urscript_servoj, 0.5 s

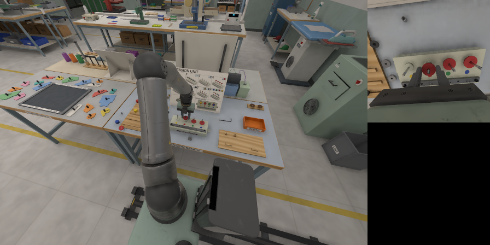R joints 65 41 -26 104 25 42 -15, 88 -515 76, 0 0 -100, -100 0 0, 36. Torso joints 509. Base. Camera -48 75 736, 16 -62 -77, -97 -25 0
servoj([1.1395, 0.7096, -0.4487, 1.8067, 0.4438, 0.7271, -0.2560])
rq_move(172)
set_torso([0.509])
set_base([0.000, 0.000, 0.0000])

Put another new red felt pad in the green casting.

servoj([1.1489, 0.7333, -0.4353, 1.8088, 0.4572, 0.7010, -0.2655])
rq_move(188)
